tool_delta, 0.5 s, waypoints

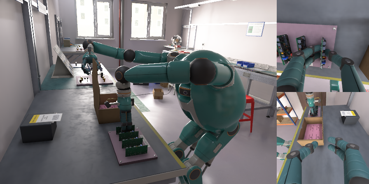R -269 246 1127, 26 57 -78, -95 -1 -32, 26, tips 0 -22 145, 12 21 146, -12 21 146. L -44 408 740, 4 100 -9, -31 10 95, 7, tips 0 12 146, 12 -12 147, -12 -12 147. Base. Camera 440, 1 31 95, 100 -4 0

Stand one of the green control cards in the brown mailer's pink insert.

R500500500500500500501t500500500i500500500m500500500 L500499494500500500493t500487493i500511496m500511496 B500500500
